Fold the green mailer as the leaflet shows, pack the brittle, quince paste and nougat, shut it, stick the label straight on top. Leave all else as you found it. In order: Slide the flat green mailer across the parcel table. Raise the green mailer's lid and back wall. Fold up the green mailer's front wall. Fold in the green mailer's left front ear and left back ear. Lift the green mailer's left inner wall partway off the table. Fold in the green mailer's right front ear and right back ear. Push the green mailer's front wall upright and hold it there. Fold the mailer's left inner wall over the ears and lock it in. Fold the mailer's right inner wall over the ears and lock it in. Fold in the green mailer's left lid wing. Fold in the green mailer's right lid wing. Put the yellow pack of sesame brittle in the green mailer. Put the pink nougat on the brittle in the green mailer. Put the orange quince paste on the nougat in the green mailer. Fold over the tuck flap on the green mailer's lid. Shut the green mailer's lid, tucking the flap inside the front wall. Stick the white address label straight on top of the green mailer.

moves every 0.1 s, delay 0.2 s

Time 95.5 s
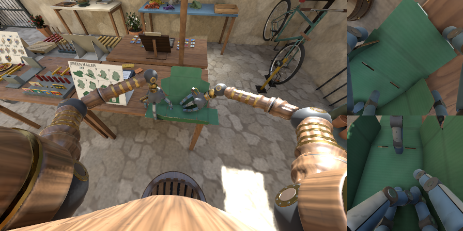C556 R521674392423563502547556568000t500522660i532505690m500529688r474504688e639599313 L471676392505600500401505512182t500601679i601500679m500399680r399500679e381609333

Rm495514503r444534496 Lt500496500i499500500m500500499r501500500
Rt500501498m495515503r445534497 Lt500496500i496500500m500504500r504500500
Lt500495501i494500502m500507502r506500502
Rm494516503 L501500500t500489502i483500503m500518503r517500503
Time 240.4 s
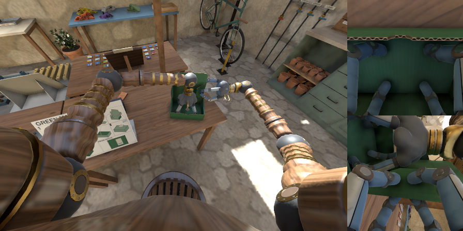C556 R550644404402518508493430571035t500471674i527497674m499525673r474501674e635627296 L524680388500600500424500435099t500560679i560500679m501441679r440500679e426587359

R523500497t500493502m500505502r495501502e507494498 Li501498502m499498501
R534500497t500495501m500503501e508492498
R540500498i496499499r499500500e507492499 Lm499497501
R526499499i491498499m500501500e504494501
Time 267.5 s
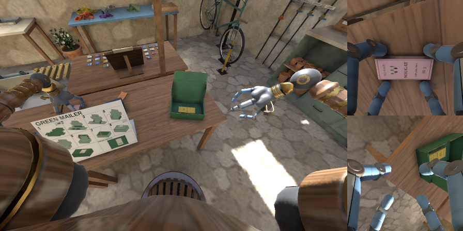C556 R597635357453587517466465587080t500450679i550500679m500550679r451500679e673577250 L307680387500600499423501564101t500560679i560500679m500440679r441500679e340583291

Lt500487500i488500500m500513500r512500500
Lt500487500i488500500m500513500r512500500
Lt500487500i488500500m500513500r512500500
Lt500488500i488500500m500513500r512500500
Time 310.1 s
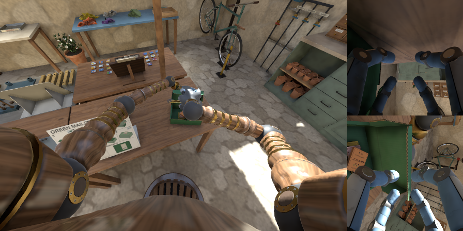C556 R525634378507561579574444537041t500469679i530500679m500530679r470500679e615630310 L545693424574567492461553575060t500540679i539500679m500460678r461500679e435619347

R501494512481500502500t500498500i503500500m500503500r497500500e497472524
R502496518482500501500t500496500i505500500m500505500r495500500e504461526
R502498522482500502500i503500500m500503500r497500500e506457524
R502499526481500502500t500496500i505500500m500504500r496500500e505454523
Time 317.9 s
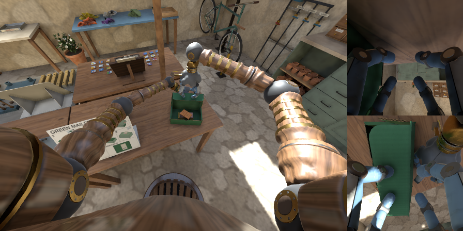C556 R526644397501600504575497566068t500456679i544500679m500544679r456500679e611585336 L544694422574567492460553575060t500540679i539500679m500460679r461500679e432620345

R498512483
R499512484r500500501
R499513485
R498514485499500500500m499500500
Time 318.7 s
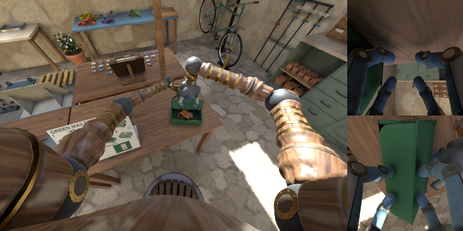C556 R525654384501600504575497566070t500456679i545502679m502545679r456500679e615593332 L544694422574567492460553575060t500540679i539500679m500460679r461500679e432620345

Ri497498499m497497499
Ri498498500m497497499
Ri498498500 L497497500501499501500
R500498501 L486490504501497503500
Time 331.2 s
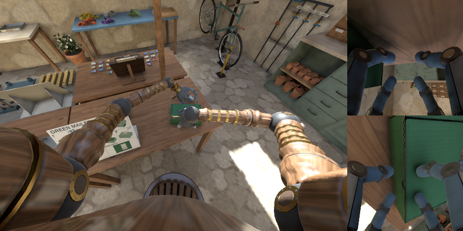C556 R524685367502590544573469560068t500456679i543500679m500543679r456500679e625613317 L543693422574567494458552574059t500540679i539500678m500461679r461500679e430621345

Ri500500501
Li501500501
hold
Ri499499500 Li501500501
Rm498498500 Li501500500
hold
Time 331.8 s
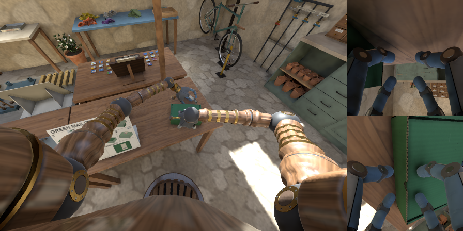C556 R525686366502590543573469561068t500456679i544501679m500544679r456500679e625613317 L543693422574567494458553574059t500540679i540500679m500461679r461500679e430621345

Ri500498500
R500501499 L498497500
R500493500 L493491505e502492505
R499483500i499498500 L488483511e499487507
R498476500499500501500i499500500m501500500 L485477512500499503500i499500500
R495474498499499504500t500502500i498501500m501499500r502500500 L484474509500498506500
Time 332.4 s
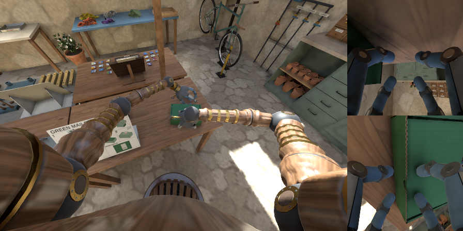C556 R525684366502590543573470561067t500456679i544499679m499542679r456500679e625612317 L541691424574567494458552574059t500540679i541500679m500461679r461500679e429620345

R490471498500499509500t500503499i495501499m501496499r504500499e510496494 L485469505501498511500
R484470498500500514500t500502500i498501500m501498500r501500500e512501490 L485467500501498515500t500499500i498500500m500501500r501500500
R477478499499500517500t500502499i496500499m501497499r503500499e508511486 L486468497501498516500t500496498i494500498m500506498r505500498
R471488500498500519500t500507498i489500496m500489496r510500497e504519484 L487472495501499516500t500498500i497500500m500502500r502500500
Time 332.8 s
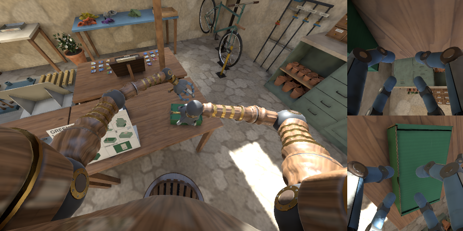C556 R521672366493590542575477562063t500458678i541500679m500541678r459500678e628610316 L535680428565576497450546573059t500540679i540500679m500461679r461500679e424611349

R468495501499499519500t500503501i497500501m500497501r503500501e500523483 L489476494500500515500t500497499i496500499m500504499r503500499
R467497502499499519500t500502501i498500501m500498501r502500501e498527482 L491480492500500513500t500493498i489500496m500510496r510500497
R466498501499500519500t500501501i501500502m500501502r500500502e497528482 L493482491500500512500t500497501i496500501m500503501r503500501
R466499500500500519500t500503499i495500499m500496499r504500499e494529481 L493484490500501512500t500498501i498500501m500502501r502500501
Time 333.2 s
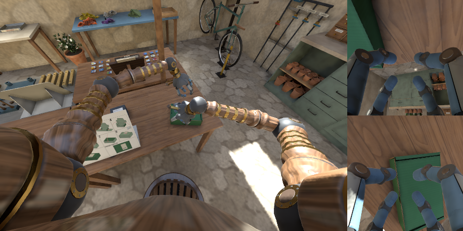C556 R507668366468586540578500562052t500463678i535500678m500535677r464500678e629616310 L528669426547588499439533572053t500537678i536500678m500464678r464500678e420595355

R465499500500499519500t500510496i485500494m500485494r515500494e492529481 L494484490500501512500t500499502i500500503m500499503r500500503
R464500501499499519500t500504500i496500500m500497500r503500500e489529482 L494485489500501512500t500496501i496500501m500503501r503500501
R462502501499499519500m500500502r501500502e484529484 L494485489500501512500t500495500i495500500m500504500r504500500
R460505501500500518500t500499503i503500504m500502504r498500504e480529485 L493485490500501512500t500494500i494500500m500506500r506500500
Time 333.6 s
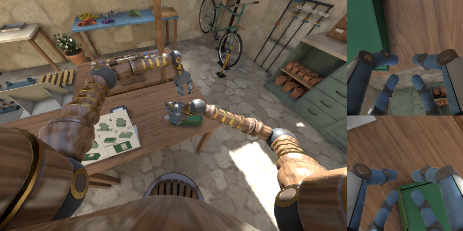C556 R492666367445575538575523562040t500468676i528500676m500528676r471500676e626628303 L525662422530595500434521572045t500533679i531500679m500468679r468500679e421584358

R457508501500500517500t500502501r501500501e475529488 L493484491500501512500t500494500i494500500m500506500r506500500
R454510501500500516500t500504500i497500500m500496500r505500500e471528491 L493484490500500512500t500492500i494500500m500507500r507500500
R451513502500500515500t500502500i497500499m500497499r503500499e467526494 L493485490500500512500i494500500r506500500
R450514502500500514500t500506497i490500495m500490495r510500496 L494486491500501511500t500494499i494500499m500506499r506500499
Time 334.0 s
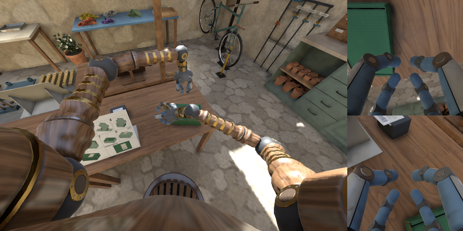C556 R473668368428559536566543562041t500469679i530500679m500529679r470500679e618640297 L521656418513599500432509573032t500526679i525500680m500474679r474500679e425574360

R449515502500500514500t500501500i498500500m500498500r502500500 L496491493500501507500t500498499i498500499
R448516501500500514500t500504501i497500501m500497501r503500501e462517499 Lt500494497i491500496m500508496r508500496
R448516501500500513500 Lt500498500i499500500m500501500r502500500
R449516501500500513500t500504501i497500501m500497501r503500501 Lt500498499i496500498m500503498r504500498
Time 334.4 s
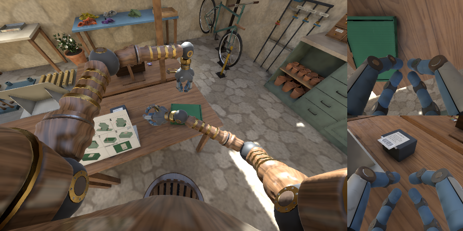C556 R451674370417543535555556561031t500473678i524500677m500524677r476500677e602651295 L519652416501600501432500573019t500519678i519500679m500480678r480500679e430567361

R449516501500500514500t500502499i498500499m500498499r502500499 Lt500495497i491500495m500508496r509500495
R452515501500500513500t500507496i490500495m500490495r510500495 Lt500501501i502500501m500499501r499500501
R471510500500501508500t500503500i498500500m500498500r502500500 Lt500499500i499500500m499500500r501500500
R491503499501501503500t500503499i496500498m500496498r504500498 Lt500497499i495500498m500504498r504500498
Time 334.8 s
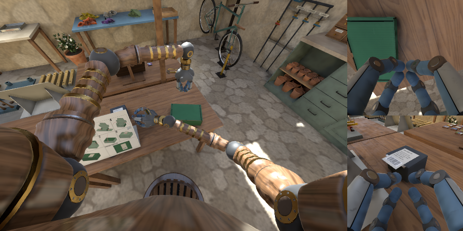C556 R428680371410527533543567561026t500477679i522500678m500522678r478500678e586655298 L519652416500600500432500573009t500514676i512500675m500486675r487500675e430567361

Rt500506497i491500495m500490495r510500495 Lt500491495i488500493m500511493r512500493
Rt500499501i502500502m500502502r498500502 L502499498500500501500t500494497i491500495m500509495r509500495
R500500498t500502500i498500500m500498500r502500500 L501499499t500505503i507500504m500495504r493500504
Rt500504499i495500498m500495498r505500498
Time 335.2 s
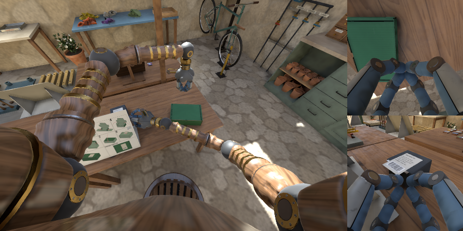C556 R423681371409522534540569561011t500483676i514500674m500514675r486500675e580656299 L519652415500600500432500573005t500512676i510500675m500488674r489500674e430567361

Rt500498501i504500502m500505502r496500502
Lr497500502
hold
R499499498 L501500498
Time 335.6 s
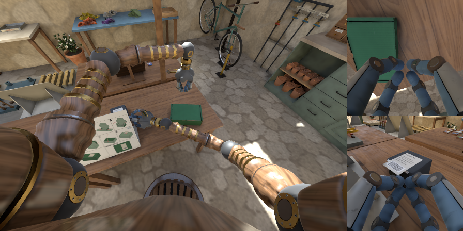C556 R423682371409522534540569561012t500483677i515500676m500515676r485500676e580656299 L519652416500600500432500573015t500517679i517500679m500483678r483500678e431567361

hold
R500499499
hold
hold
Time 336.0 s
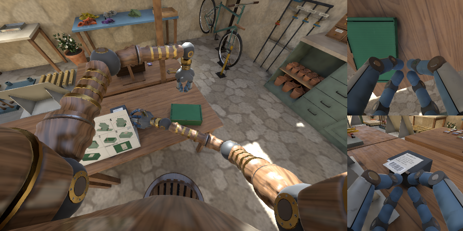C556 R423682371409522534540568561022t500479679i521500679m500521679r480500679e579656299 L519652415500600500432500573015t500518679i517500679m500483679r482500679e431567361

R493505498501500503500
R486510498502499506500
R485511499502499506500
R486508501501500504500
R486505499501500503500 L501499499
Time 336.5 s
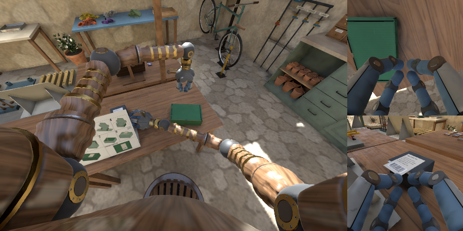C556 R420684371408518534536569562022t500479679i521500679m500521679r480500679e577654302 L519652415500600500432500573015t500518679i517500679m500483679r482500679e431567361

R487502499
R489501500
R490500501500500501500
R491499501
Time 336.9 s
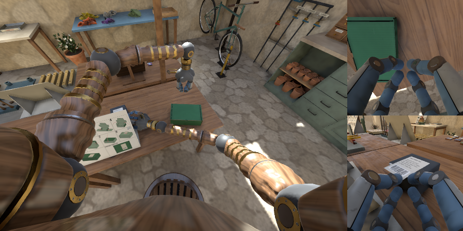C556 R414686371407513534533570563022t500479679i521500679m500521679r480500679e572651307 L519652415500600500432500573015t500518679i517500679m500483679r482500679e431567361

R491499500
R492500499
R493499499
R493499500
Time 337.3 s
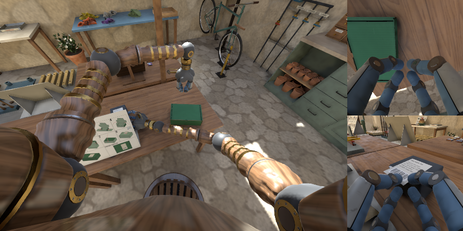C556 R409687372407512534532571563022t500479679i521500679m500521679r480500679e567650309 L519652415500600500432500573015t500518679i517500679m500483679r482500679e431567361

R493499500
R496499499
hold
hold
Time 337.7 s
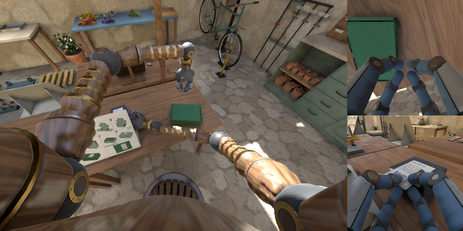C556 R406687372407512534532571563022t500479679i521500679m500521679r480500679e564650309 L519652415500600500432500573015t500518679i517500679m500483679r482500679e431567361

R501498499
hold
hold
R501499499
hold
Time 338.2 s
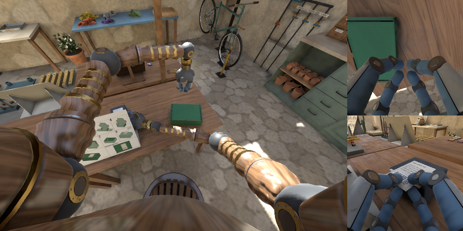C556 R405687372407512534532571563022t500479679i521500679m500521679r480500679e563650309 L519652415500600500432500573015t500518679i517500679m500483679r482500679e431567361

R501498499
R501498499
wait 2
Ri499500500m500499500r501500500
Rt500504498i493500497m500493497r507500497
Rt500502500i498500500m500498500r502500500
Rt500503499i495500498m500495498r505500498
Rt500507496i489500494m500489494r511500494
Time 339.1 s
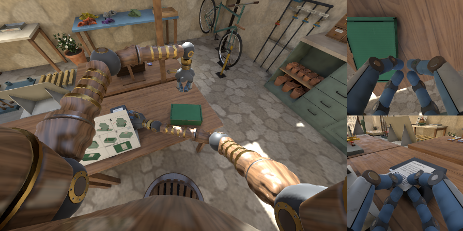C556 R405687373407512534532571563018t500481678i518500678m500518678r483500678e564650309 L519652415500600500432500573015t500518679i517500679m500483679r482500679e431567361

Rt500499500i499500500m500499500r501500500
Rt500504498i494500497m500494497r506500497
Rt500509495i487501492m500487492r513500492
R500499498t500518489i476500483m500476483r525500483
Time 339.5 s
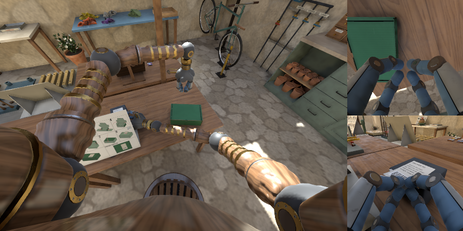C556 R405687373407512534532571563009t500484676i513500676m500513676r487500676e563650309 L519652415500600500432500573015t500518679i517500679m500483679r482500679e431567361

Rt500513492i480501486m500480486r520501486
Ri480500486m500480486r520501486
Rt500512492i479500485m500479485r521501485
hold
